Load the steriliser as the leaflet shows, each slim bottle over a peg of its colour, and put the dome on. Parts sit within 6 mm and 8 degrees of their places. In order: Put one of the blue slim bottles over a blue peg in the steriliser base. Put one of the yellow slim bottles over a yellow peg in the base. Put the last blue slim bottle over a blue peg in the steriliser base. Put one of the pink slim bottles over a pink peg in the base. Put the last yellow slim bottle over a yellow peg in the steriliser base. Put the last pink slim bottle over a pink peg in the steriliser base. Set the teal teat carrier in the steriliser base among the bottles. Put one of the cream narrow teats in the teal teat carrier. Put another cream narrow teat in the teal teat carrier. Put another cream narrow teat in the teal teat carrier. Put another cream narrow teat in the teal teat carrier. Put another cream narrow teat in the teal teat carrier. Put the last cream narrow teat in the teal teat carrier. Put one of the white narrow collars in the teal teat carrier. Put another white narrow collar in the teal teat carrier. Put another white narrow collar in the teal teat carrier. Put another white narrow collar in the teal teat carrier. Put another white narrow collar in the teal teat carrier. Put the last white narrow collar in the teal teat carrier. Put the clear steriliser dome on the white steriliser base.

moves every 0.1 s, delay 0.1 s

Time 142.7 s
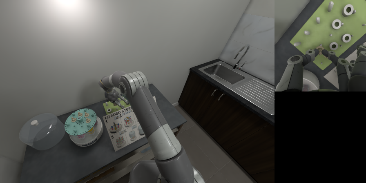C544 R447692411506598518594501466009t500483676i530617663m500515678r470616664e497574335

R468471472500488500500e495482485
R466471473500488500500e496485487
R466471474499488500500
R466472474499488500500
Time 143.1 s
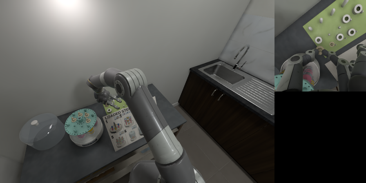C544 R432680399503598518599500484009t500483676i530617663m500515678r470616664e494565327

R467472473500488500500
R468471473500488500500
R469471471499488500500
R470472469500488500500
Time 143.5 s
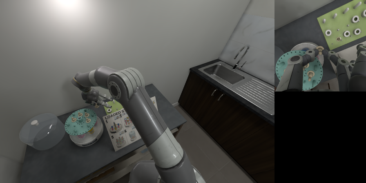C544 R418667387499598518600500503009t500483676i530617663m500515678r470616664e491560321

R473476465500487500500
R476480460499486500500
R481486456500486500500t500502499i500499501m500496498r500503497
R485493453500486500500
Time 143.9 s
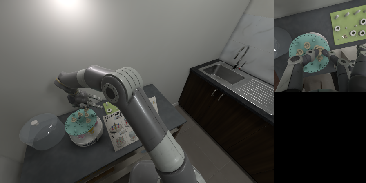C544 R406657370496598518597500523009t500483676i530616663m500515678r470616664e489555313

R492504452499487500500e505488488
R497513456499488500500e505491492
R501519469500491500500
R502520481500494500500
